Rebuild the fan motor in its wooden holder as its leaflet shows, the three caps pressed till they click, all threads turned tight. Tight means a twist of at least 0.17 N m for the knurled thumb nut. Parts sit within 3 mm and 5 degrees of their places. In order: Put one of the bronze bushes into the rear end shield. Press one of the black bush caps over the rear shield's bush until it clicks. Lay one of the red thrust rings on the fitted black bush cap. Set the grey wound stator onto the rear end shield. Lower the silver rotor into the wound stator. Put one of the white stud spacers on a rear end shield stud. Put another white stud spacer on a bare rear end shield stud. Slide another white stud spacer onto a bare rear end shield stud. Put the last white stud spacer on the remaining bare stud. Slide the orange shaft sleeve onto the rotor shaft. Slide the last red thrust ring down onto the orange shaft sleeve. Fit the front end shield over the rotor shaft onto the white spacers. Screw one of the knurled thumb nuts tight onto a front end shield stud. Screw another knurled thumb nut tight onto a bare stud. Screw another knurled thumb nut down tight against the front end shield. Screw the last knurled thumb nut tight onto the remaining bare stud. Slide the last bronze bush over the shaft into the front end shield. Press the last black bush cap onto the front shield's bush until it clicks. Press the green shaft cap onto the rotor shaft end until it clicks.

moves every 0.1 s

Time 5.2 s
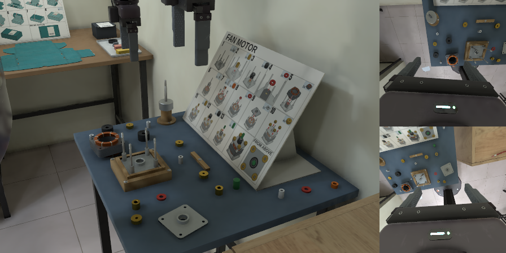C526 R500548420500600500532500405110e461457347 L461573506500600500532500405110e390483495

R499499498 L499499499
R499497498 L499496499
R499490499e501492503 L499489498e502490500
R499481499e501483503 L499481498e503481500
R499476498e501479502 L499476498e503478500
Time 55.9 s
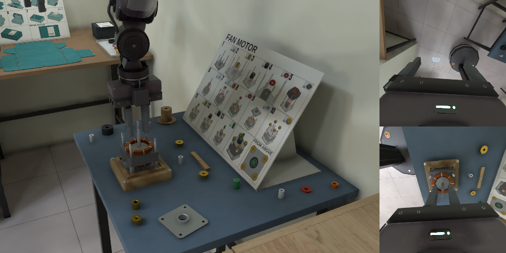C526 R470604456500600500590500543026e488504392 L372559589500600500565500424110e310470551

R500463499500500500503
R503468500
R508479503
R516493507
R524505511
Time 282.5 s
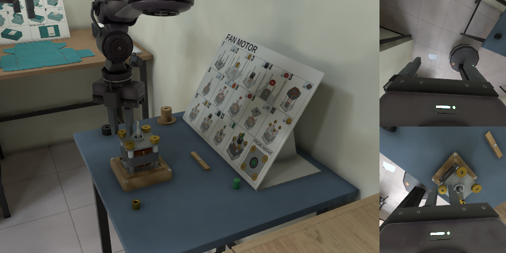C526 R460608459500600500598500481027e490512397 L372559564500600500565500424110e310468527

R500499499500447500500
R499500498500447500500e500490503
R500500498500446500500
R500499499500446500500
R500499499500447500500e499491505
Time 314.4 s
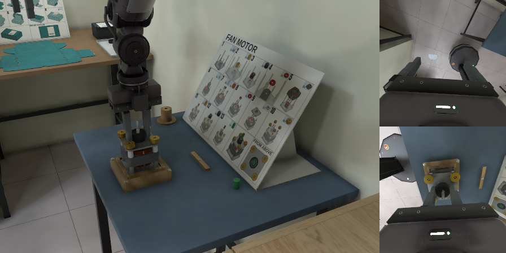C526 R470609456501600501591499542033e490501395 L372559564500600500565500424110e310469527

hold
R499511498
hold
hold
R499503498
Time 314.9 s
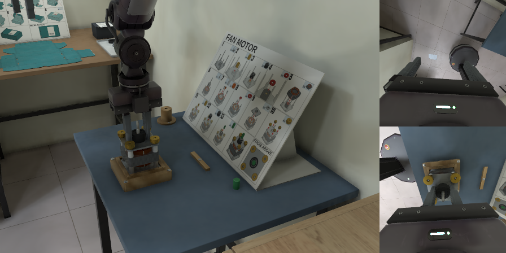C526 R470610456500600500591500542033e490502395 L372559564500600500565500424110e310469528

R499498498
hold
R499497498
hold
hold
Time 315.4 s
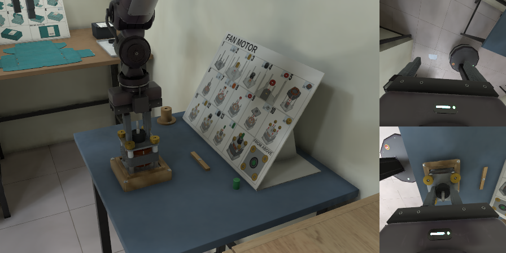C526 R470610456500600500591500542033e490502395 L373559564500600500565500424110e310469527

R499497498500500500513
hold
hold
hold
hold
hold
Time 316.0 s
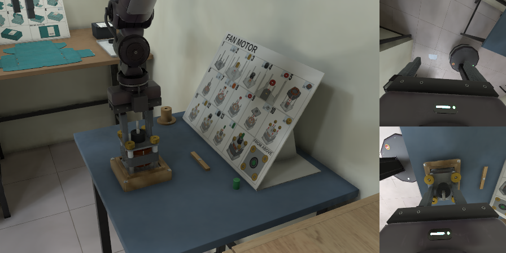C526 R470609455500600500591500542046e490502394 L372559564500600500565500424110e310469527

hold
hold
hold
hold
hold
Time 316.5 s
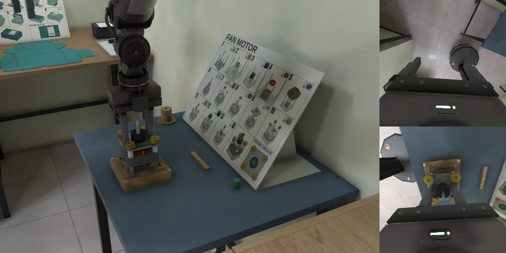C526 R470609455500600500591500542046e490502395 L372559564500600500565500424110e310469527

R500490499
R501481498
R503479496
R506482492
R515489486e500493483
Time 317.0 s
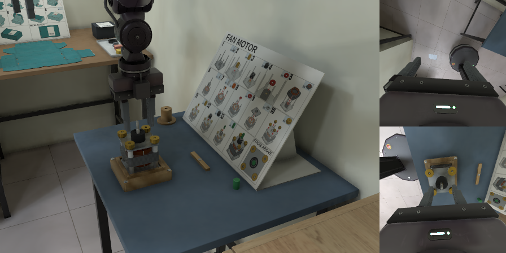C526 R471601454500600500591500542046e490498390 L372559564500600500565500424110e310469527

R524497479500501500488e500497477
R531507472500507500500e500503472
R536514470500514500500
R539518472500522500500e499517474
R541518477500529500500e499518479
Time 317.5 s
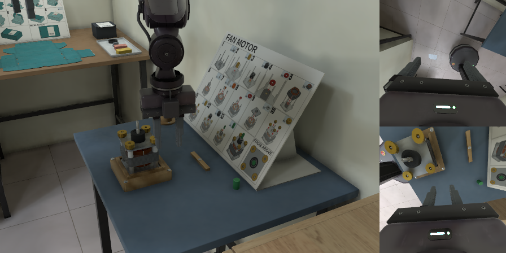C526 R491607439500600500599500517034e489501375 L372559564500600500565500424110e310469527

R544518485500532500500
R546519493500533499500
R546519500500533499500
R545517505500532500500
R543516508500530500500
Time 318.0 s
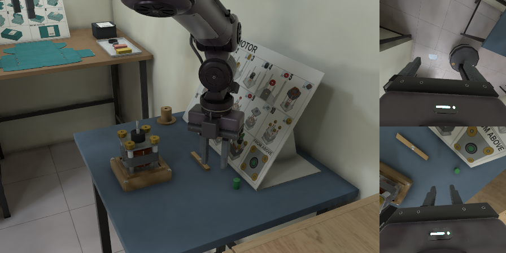C526 R517617438499600500590500456034e490509378 L373559564500600500565500424110e310468528

R538514508500527499500
R529510506500520499500
R518506503501513499500
R508502501501506499500
hold
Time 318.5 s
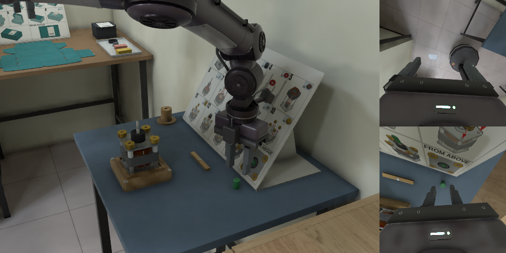C526 R528621441500600500574500433034e490515387 L373559564500600500565500424110e310468527

R500499499500500500500
hold
R499500499
hold
hold
hold
